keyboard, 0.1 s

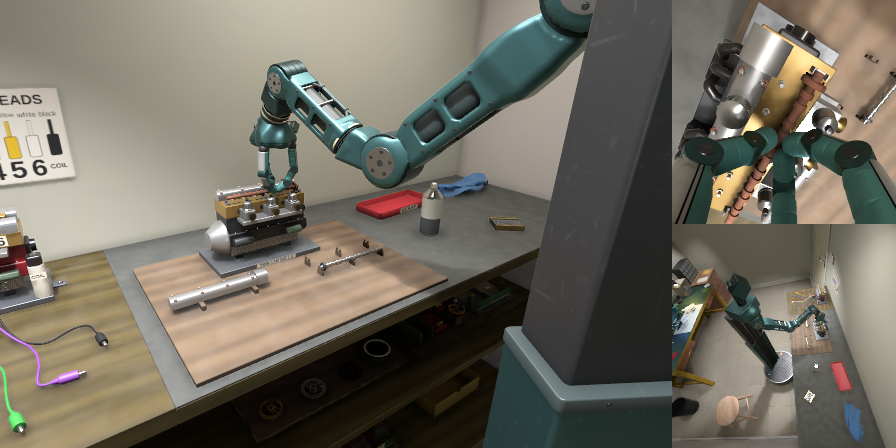R -131 268 889, 0 100 0, 59 0 -81, 4, tips 0 -15 153, 7 4 150, -7 4 150. Base. Camera 443, 1 37 93, 100 -2 0

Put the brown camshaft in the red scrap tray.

> r3 x4
